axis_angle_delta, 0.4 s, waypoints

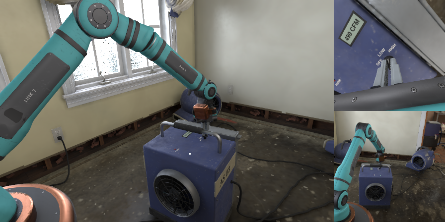R 922 -216 506, 0 0 -100, 88 -47 0, 8. Camera 148 -731 983, 66 66 -35, 69 -72 -6

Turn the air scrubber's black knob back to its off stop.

position: -0.1 0.1 -0.1; rotation: 0.00 0.00 1.00 58.6; gripper: 0.0
